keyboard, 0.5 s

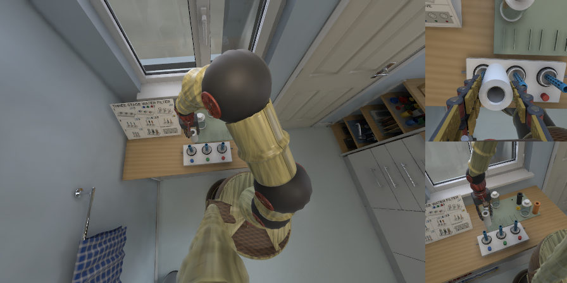R -118 792 360, 1 100 1, 98 -1 18, 46. Camera 1062, 0 93 36, 100 0 0

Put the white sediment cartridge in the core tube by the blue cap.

> a28 f7 s36 e4 x9
